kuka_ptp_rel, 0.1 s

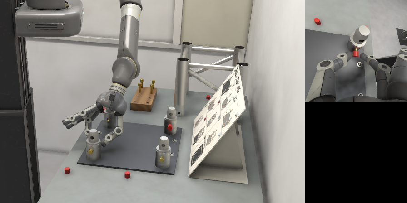R joints -48 91 -30 126 -108 -21 -19, 218 -152 54, -38 -57 -73, -92 29 26, 24, tips 0 -25 176, 30 122 159, 0 22 178, -30 120 160. Torso joints 982. Base. Camera 237 -1446 775, 12 91 -41, 99 -11 4

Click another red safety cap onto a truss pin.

GRIP(23.6)
SET_index({index_x 0.0, index_y 1.2, index_z -1.2})
SET_ring({ring_x 0.0, ring_y 1.0, ring_z -0.4})
